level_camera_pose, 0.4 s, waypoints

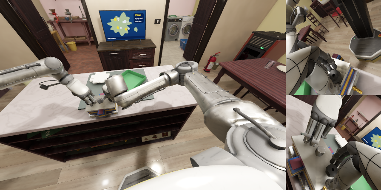R -199 448 402, -3 99 13, -66 -12 74, 43, tips 14 21 134, 26 80 135, 6 80 135, -10 43 71. L -335 448 376, -2 99 15, -92 -8 39, 43, tips 14 -21 134, 26 -80 135, 7 -80 135, -11 -44 71. Base. Head -19 46. Camera 571, 0 72 70, 100 0 0
R450612351497599513434488574043t500500500i500500500m500500500r500500500 L416612344498599515408492539043t500500500i500500500m500500500r500500500 B500500500 E500500

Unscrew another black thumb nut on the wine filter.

R450612350497599514481485597028t502508500i500491500m500491500 L417612344497599515441487580029t501492500i500509500m500508500r500500499
